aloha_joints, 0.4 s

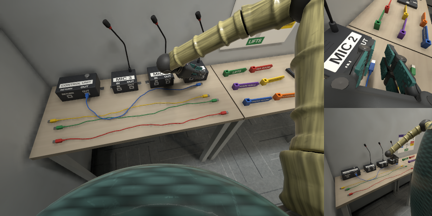R joints 114 20 45 106 70 100 152, 771 -211 104, 34 -80 -50, -93 -36 -5, 23. Torso joints 541. Base. Camera 125 -2 632, 61 -1 -79, -1 -100 0
[1.987, 0.344, 0.784, 1.844, 1.227, 1.752, 2.651, 0.21, 0.541, 0.000, 0.000, 0.000]

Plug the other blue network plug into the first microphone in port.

[1.916, 0.342, 0.764, 1.813, 1.196, 1.741, 2.774, 0.21, 0.541, 0.000, 0.000, 0.000]
